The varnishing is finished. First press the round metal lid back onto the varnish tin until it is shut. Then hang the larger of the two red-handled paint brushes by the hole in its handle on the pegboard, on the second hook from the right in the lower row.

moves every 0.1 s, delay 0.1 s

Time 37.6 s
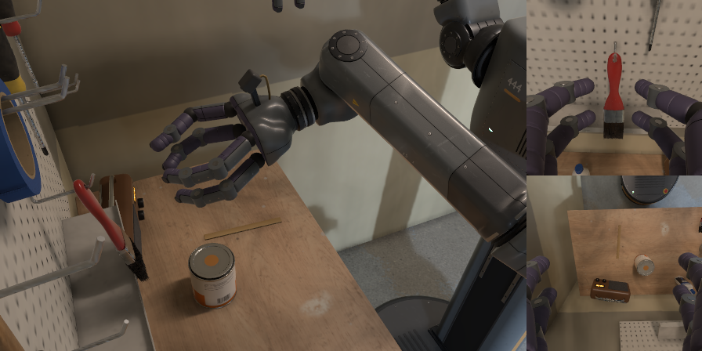C543 R506589484500600500538500408151t522413676i522587676m478587676r478413676e589555542 L472611375411526463461499592048t522533676i522466676m478467676r478533676e602613322

done
